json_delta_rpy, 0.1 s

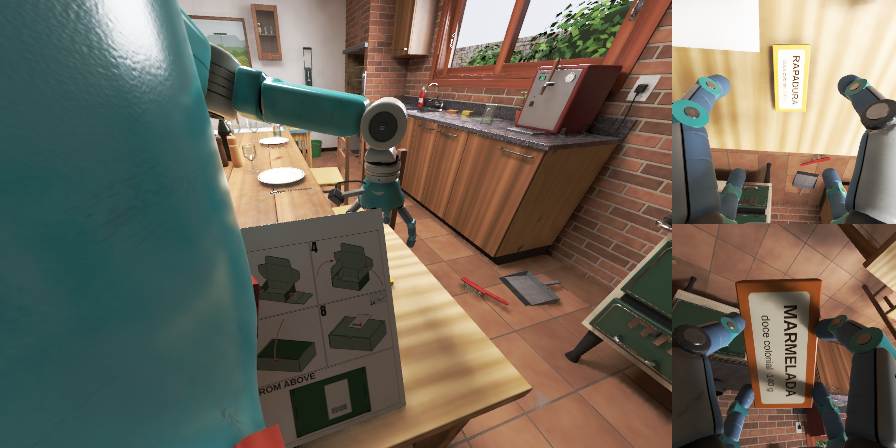R 410 -308 1191, 43 20 -88, 40 83 39, 81, tips 0 -50 123, 42 0 123, 0 44 123, -47 0 123. L 388 358 920, 5 -2 -100, -56 83 -5, 114, tips 0 64 123, 64 0 123, 0 -64 123, -64 0 123. Base. Head 60 33. Camera 122 77 1189, 43 73 -54, 86 -51 0

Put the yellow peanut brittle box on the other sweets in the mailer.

{"right": {"grip": 0.52}, "left": {"position": {"x": -1.4, "y": 2.0, "z": -16.5}, "rotation": {"roll": 0.4, "pitch": 0.6, "yaw": 0.2}, "grip": 0.91}}
